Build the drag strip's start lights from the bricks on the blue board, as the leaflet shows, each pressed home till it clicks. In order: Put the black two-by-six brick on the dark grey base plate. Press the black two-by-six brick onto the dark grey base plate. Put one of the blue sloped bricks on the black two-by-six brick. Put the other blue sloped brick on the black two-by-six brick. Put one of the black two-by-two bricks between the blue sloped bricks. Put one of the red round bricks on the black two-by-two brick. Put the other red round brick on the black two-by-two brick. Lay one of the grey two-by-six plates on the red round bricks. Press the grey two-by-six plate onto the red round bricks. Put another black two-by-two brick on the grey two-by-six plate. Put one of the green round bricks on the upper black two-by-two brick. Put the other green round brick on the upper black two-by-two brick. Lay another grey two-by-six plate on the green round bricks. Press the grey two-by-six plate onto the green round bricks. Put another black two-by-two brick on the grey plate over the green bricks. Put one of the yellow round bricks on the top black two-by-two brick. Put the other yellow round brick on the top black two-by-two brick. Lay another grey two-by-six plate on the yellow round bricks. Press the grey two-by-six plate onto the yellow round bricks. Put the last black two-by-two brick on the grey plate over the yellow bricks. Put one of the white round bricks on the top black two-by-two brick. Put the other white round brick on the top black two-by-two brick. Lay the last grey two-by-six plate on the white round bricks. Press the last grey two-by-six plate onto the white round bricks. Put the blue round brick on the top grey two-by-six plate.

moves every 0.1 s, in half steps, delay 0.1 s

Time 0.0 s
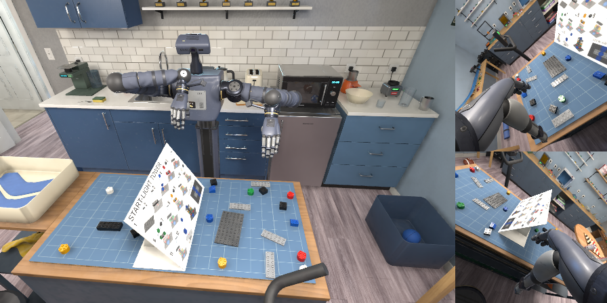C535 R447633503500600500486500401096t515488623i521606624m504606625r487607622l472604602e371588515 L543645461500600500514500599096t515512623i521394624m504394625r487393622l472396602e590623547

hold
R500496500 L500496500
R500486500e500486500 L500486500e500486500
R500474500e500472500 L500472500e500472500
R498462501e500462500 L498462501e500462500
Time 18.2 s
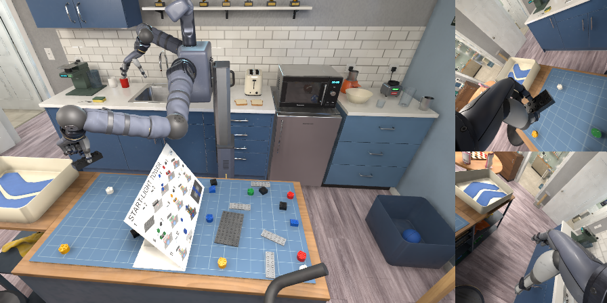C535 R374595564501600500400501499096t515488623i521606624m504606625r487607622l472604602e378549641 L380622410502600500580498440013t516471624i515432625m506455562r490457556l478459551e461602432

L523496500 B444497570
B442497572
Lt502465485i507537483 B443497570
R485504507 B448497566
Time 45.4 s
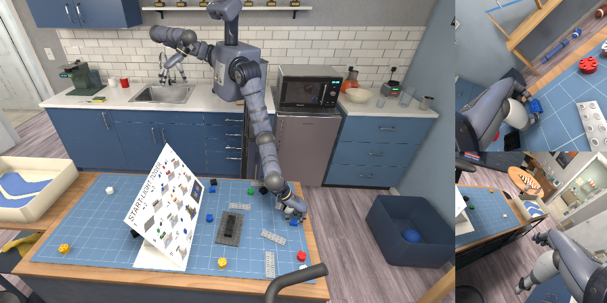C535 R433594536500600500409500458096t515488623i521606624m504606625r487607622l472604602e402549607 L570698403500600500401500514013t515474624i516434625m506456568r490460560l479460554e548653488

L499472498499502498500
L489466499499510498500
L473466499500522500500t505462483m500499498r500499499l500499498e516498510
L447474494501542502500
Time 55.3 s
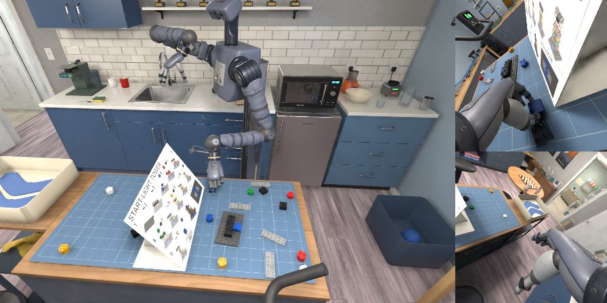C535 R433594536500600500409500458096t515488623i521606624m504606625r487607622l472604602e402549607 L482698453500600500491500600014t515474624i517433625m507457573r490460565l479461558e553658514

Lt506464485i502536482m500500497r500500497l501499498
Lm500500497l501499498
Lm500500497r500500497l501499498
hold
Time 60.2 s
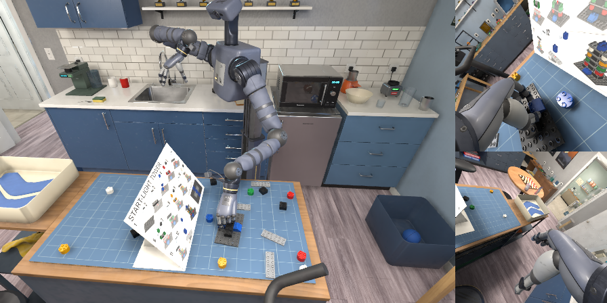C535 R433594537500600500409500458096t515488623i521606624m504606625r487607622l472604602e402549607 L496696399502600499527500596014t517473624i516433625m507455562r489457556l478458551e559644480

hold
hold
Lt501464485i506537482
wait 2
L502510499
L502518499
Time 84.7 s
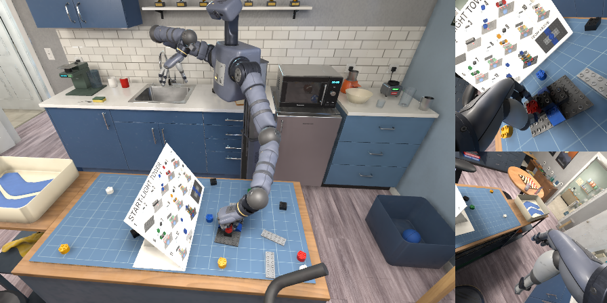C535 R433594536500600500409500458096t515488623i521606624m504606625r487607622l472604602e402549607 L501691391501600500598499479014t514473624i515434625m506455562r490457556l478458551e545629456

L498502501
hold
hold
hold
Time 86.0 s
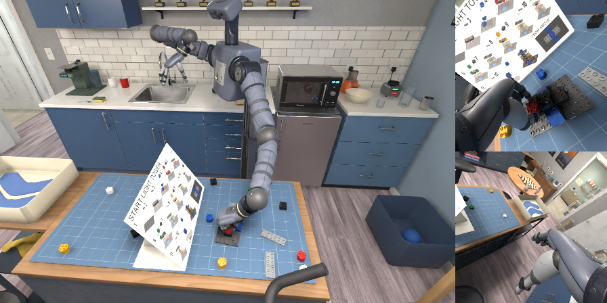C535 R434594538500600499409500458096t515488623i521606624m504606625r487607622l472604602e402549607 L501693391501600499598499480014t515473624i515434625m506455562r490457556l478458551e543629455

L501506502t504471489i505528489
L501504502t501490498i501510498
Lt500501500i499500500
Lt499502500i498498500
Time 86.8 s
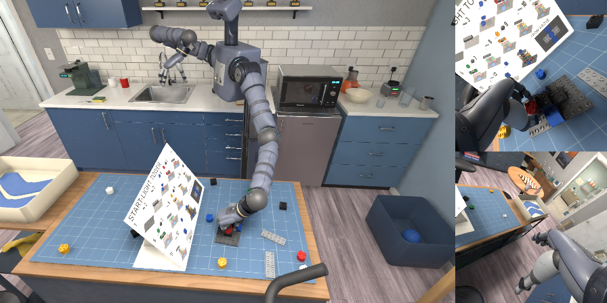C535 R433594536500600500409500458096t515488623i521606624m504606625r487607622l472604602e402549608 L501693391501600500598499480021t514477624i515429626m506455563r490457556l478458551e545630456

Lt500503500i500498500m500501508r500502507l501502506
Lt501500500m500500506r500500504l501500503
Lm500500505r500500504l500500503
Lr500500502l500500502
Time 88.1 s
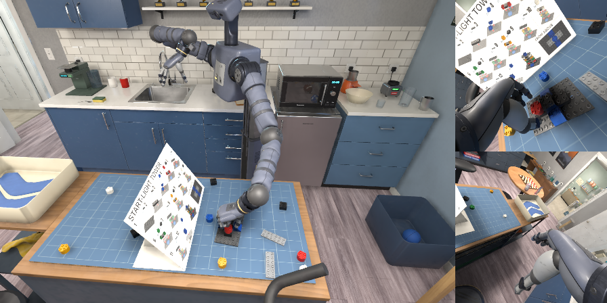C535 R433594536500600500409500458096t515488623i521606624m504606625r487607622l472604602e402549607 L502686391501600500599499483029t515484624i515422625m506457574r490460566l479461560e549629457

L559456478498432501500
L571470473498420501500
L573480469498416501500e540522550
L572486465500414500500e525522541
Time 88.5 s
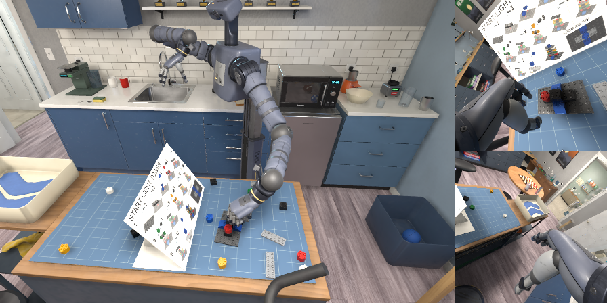C535 R433594536500600500409500458096t515488623i521606624m504606625r487607622l472604602e402549607 L513676386501600500596499528029t515484624i515422625m506457574r490460566l479461560e561630465

L573490459500414500500
L570492453500414500500
L569494452500414500500
L570500453500414500500
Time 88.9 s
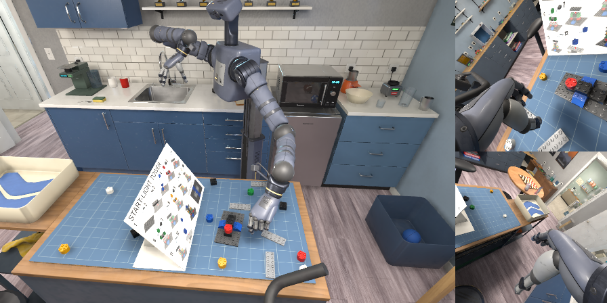C535 R433594536500600500409500458096t515488623i521606624m504606625r487607622l472604602e402549608 L529674377500600500560500580029t515484624i515422625m506457574r490460566l479461560e565634471

L571508458500412500500
L569516468500412500500
L568524476502414499500
L567534484502414499500
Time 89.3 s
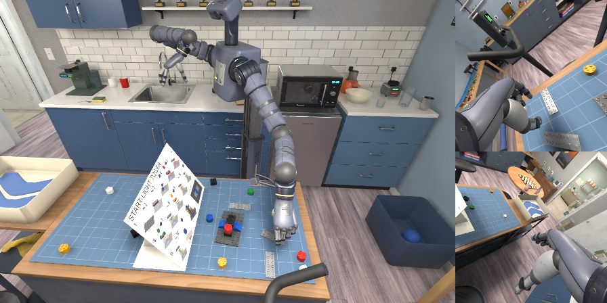C535 R433594536500600500409500458096t515488623i521606624m504606625r487607622l472604602e402549607 L545674368499600500499500600029t515484624i515422625m506457574r490460566l479461560e562636471

L565540491500414497500
L564544497500414497500
L561542499500418497500
L550536501502434499500
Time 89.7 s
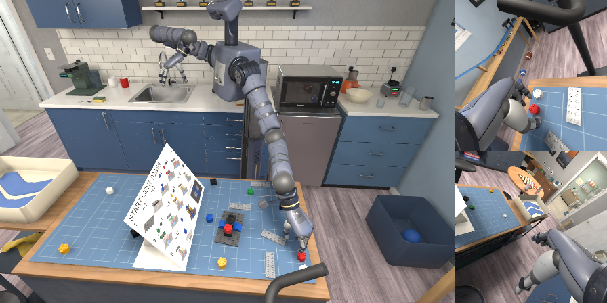C535 R433594536500600500409500458096t515488623i521606624m504606625r487607622l472604602e402549607 L560682366499600499439500580029t515484624i515422625m506457574r490460566l479461560e553637467

L534528501503452497500
L517516502503474497500
hold
hold
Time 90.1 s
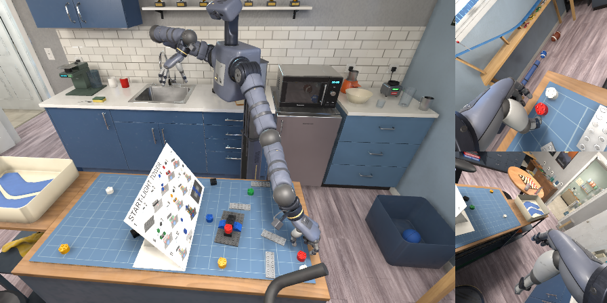C535 R433594536500600500409500458096t515488623i521606624m504606625r487607622l472604602e402549607 L568688366500600500415500552029t515484624i515422625m506457574r490460566l479461560e547633460

hold
hold
hold
L499502498
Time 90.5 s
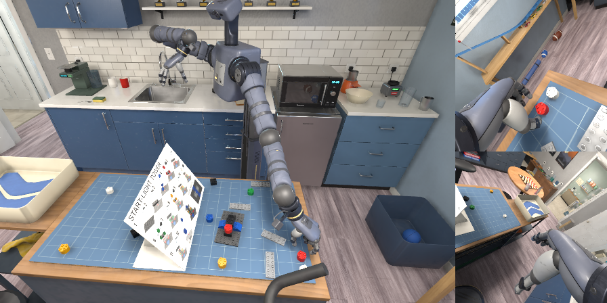C535 R433594536500600500409500458096t515488623i521606624m504606625r487607622l472604602e402549607 L568688366500600500415500552029t515484624i515422625m506457574r490460566l479461560e547633460

hold
hold
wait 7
L501498502
hold
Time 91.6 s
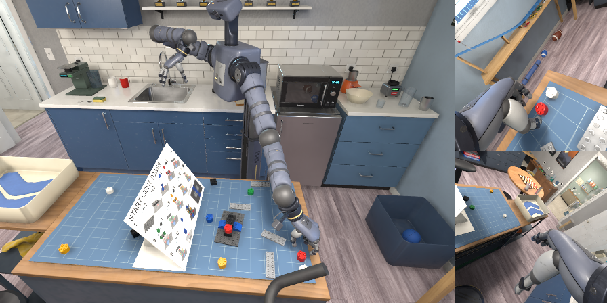C535 R433594536500600500409500458096t515488623i521606624m504606625r487607622l472604602e402549607 L568688366500600500415500552029t515484624i515422625m506457574r490460566l479461560e547633460

hold
hold
L500522500500498500500
L503542500t500497500i500504500
L504546499t501492499i501508499m500500499r500500499l500500499
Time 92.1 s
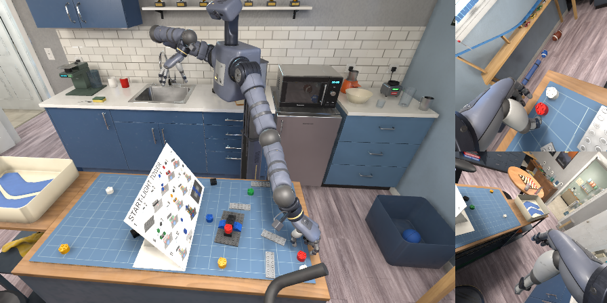C535 R433594536500600500409500458096t515488623i521606624m504606625r487607622l472604602e402549607 L568690366500600500414500552029t515484624i515422625m506457574r490460566l479461560e546633459

L502538499497500500500t500497500i500503500m500500501r499500500l501500500
L500522500t500496500i500505500r500500501
Lt499498500m500500501r500500501
L500498500t500497500i500505500
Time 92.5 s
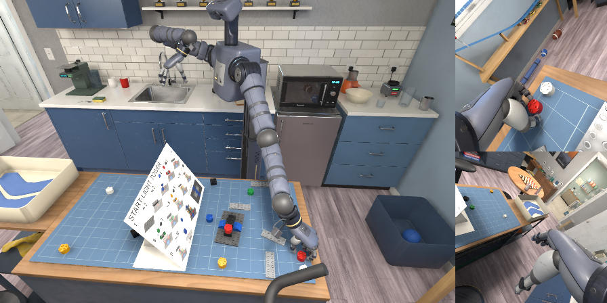C535 R433594536500600500409500458096t515488623i521606624m504606625r487607622l472604602e402549607 L568698366500600500414500551022t515479624i515427625m506457574r490460566l479461560e544632458

Lt500497500i500505500
Lt500497500i500505500
Lt500500501i500502499
Lt501485497i502515496m500500498r500500498l500499499
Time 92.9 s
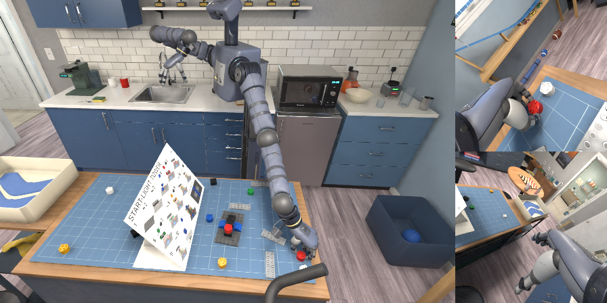C535 R433594536500600500409500458096t515488623i521606624m504606625r487607622l472604602e402549607 L568698366500600499414500551017t515476624i515432626m506457575r490460567l479461560e544632458

Lt503471490i505528489m500500497r500500497l500500497
Lt504462484i506535484m500500497
Li503535483m500500497r500500497l501500497
Lt507465485i500536482m500500497r500500497
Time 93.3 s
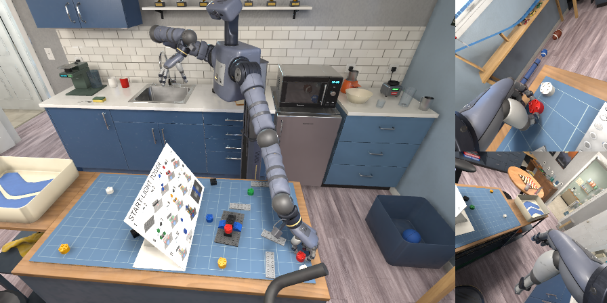C535 R433594536500600500409500458096t515488623i521606624m504606625r487607622l472604602e402549607 L568698366500600499414500551013t513473624i522434625m506457572r490460564l479461557e544632458

Lt509465485m500500497r500500497l501499498
Lm500500497r500500497l500500498
hold
L500498500t506464484m500500497r500499497l500500498
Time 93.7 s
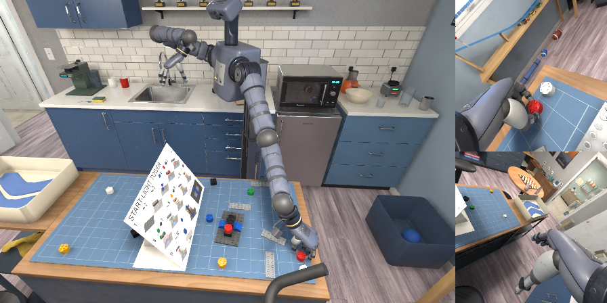C535 R433594536500600500409500458096t515488623i521606624m504606625r487607622l472604602e402549607 L568698366500600499414500551013t515474624i516434625m506457568r490460561l479460555e544632458

L500486500
L498472501500502500500m500500497r500499498l500499498
L489464506500514500500
L476462514500530500500m500499498r500499498l500499499
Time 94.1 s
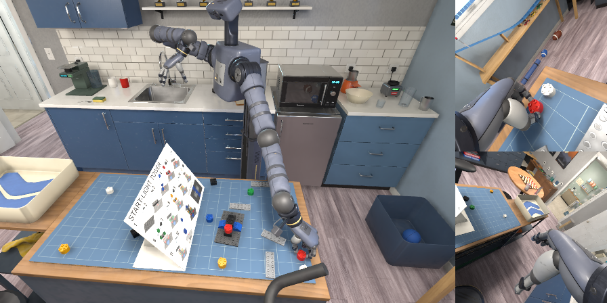C535 R433594536500600500409500458096t515488623i521606624m504606625r487607622l472604602e402549607 L568695365500600499414500552013t517474624i516434625m507457565r490459558l479460553e545633459

L458468524500552500500
L441476532500572500500e552536568
L432486537500584500500t503464484m500499499r499498499l500499499
L431492538501588502500
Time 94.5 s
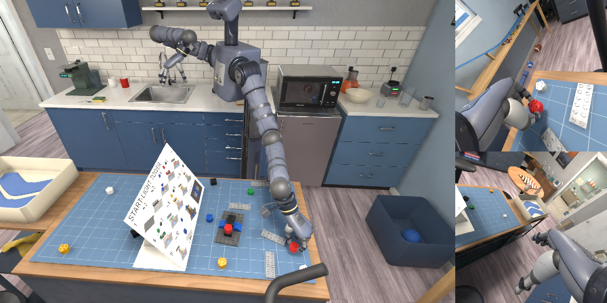C535 R433594536500600500409500458096t515488623i521606624m504606625r487607622l472604602e402549607 L559688370500600499438501579014t517474624i516434625m507456563r490458556l478459551e553641471

L431492538501588502500
L431492535501588502500
L431490538500588503500
L432486540500588503500
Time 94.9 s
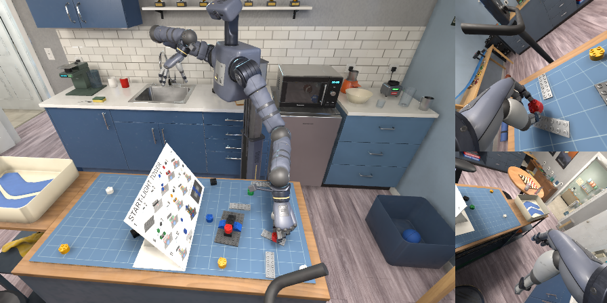C535 R433594536500600500409500458096t515488623i521606624m504606625r487607622l472604602e402549607 L545686378501600500499500600014t517474624i516434625m507455562r490457556l478458551e565641480

L436482541501588502500
L437478543501588502500
L436480544500590503500
L434484546500590503500
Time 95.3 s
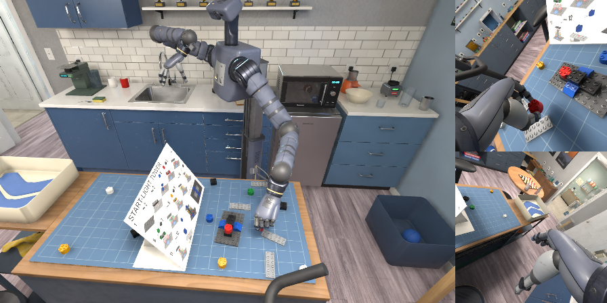C535 R433594536500600500409500458096t515488623i521606624m504606625r487607622l472604602e402549607 L530683388500600500560500580014t517474624i516434625m507455562r490457556l478458551e573634480

L431490548501588502500
L429494549501586502500t502464484
L432498547501584502500
L438504545502578499500
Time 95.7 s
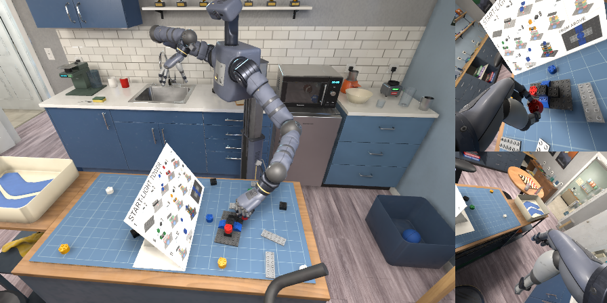C535 R433594536500600500409500458096t515488623i521606624m504606625r487607622l472604602e402549607 L516680399500600500597500526014t517474624i516434625m507455562r490457556l478458551e572630474

L452514533502560499500
L471522521501540502500
L488516510501518502500
L497504503
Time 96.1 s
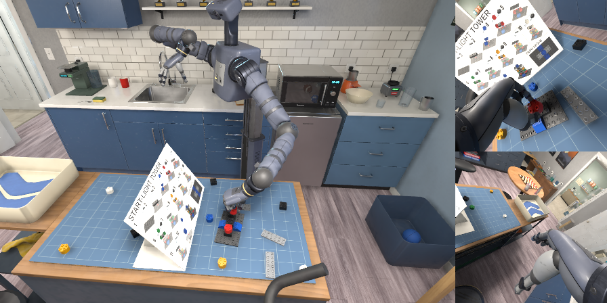C535 R433594536500600500409500458096t515488623i521606624m504606625r487607622l472604602e402549607 L506683406500600500598500480014t516474624i516434625m507455562r490457556l478458551e566629467

L500498500500500500500
hold
hold
hold
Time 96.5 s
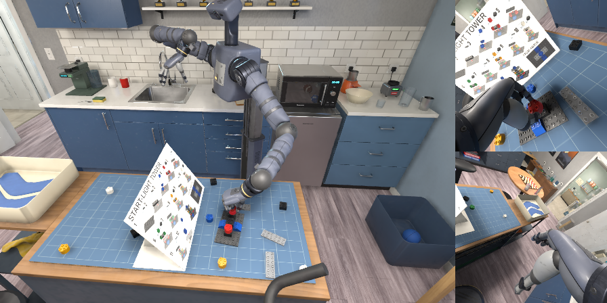C535 R433594536500600500409500458096t515488623i521606624m504606625r487607622l472604602e402549607 L505684407500600500598500478014t516474624i516434625m507455562r490457556l478458551e565629466

hold
L500500500
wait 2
L497510500
L494520499
L497526500
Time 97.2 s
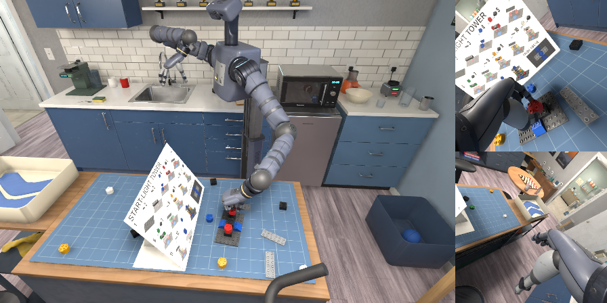C535 R433594536500600500409500458096t515488623i521606624m504606625r487607622l472604602e402549607 L505685407500600500598500478014t516474624i516434625m507455562r490457556l478458551e565629466

L499528498
L499520498499502498500
L500512497
L499506496
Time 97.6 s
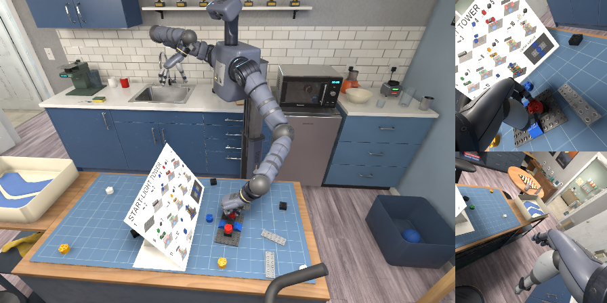C535 R433594536500600500409500458096t515488623i521606624m504606625r487607622l472604602e402549607 L504690406500600500597500478014t516474624i516434625m507455562r490457556l478458551e563631466

L499506498
L500504500
hold
hold
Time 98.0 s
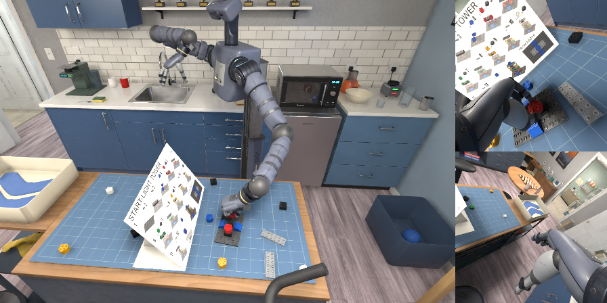C535 R433594537500600500409500458096t515488623i521606624m504606625r487607622l472604602e402549607 L504691406501600500597499477014t516474624i516434625m507455562r490457556l478458551e562631465

hold
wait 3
L500510500
L499518498
L500524497
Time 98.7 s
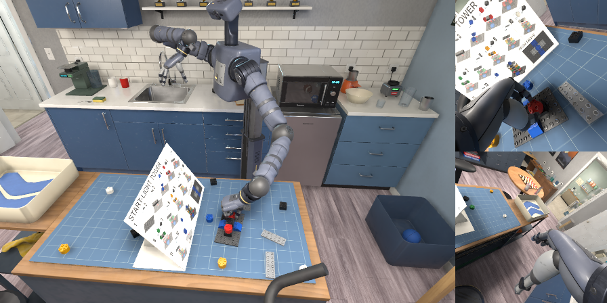C535 R433594537500600500409500458096t515488623i521606624m504606625r487607622l472604602e402549607 L504692406500600500597499477014t516474624i516434625m507455562r490457556l478458551e562631465

L500528497
L500528497
L500524497
L502516499
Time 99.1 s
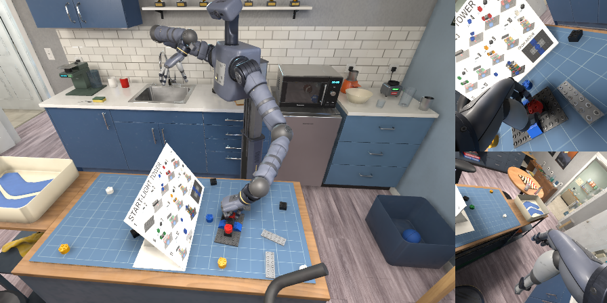C535 R434594538500600499409500458096t515488623i521606624m504606625r487607622l472604602e402549607 L504692406500600499597500477014t516474623i516435625m507455562r490457556l478458551e560631465

L502506499t502472490i504528489
L502504499t501490498i501510498
L501506502t500501500i499500500
Lt498502500i497498500
